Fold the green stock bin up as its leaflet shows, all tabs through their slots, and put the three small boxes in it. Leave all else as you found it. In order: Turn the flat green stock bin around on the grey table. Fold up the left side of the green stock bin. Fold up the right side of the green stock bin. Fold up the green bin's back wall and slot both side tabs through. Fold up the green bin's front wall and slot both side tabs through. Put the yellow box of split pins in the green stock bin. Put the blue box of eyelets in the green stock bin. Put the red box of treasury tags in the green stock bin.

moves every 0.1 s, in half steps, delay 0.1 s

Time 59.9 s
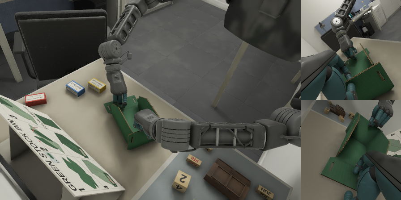C545 R490673412503600492536491407028t516517606i516577607m506544574r490540566e508598516 L515652363489598516553519418000t517467607i520452606m506455563r490457556e618609347

Lt500487492i504518483
hold
R506512500
R510512494
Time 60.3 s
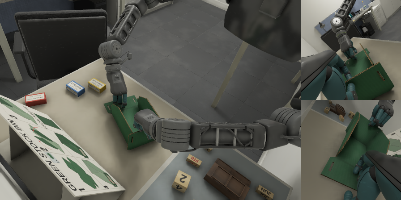C545 R490673411502600492536492407028t517517606i516577607m506544574r490540566e508598516 L515652363489598516553519418000t517467607i520452606m506455563r490457556e618609347

R512512490t498499501
R514510488
R516510488
R516510488
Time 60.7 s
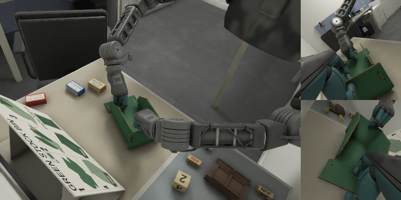C545 R491673409502600492536492407029t515516607i516577607m506544574r490540566e508599514 L515652363489598516553519418000t517467607i520452606m506455563r490457556e618609347

R514508492
R512506496t501500500
R510504496
R510500496t502501500
R510494496t503501499
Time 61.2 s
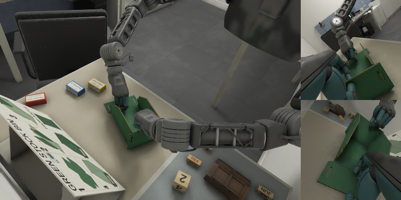C545 R491672408502600492536492407030t514515607i516577607m506544574r490540566e508599514 L515652363489598516553519418000t517467607i520452606m506455563r490457556e618610347

R510490496 Li505518482
R508484494496502498500t502502499
R508480492490500496500
R508476492484500494500t501503498
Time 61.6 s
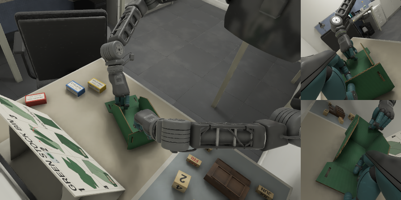C545 R492670408503599490535490407031t516514608i516577607m506544574r490540566e508598515 L515652363489598516553519418000t517467607i520452606m506455563r490457556e618609347

R510472490480500491500t501504498
R510472486478500491500t500505497
R513472480478502491500
R517474478476500489500t499505497 L504514504
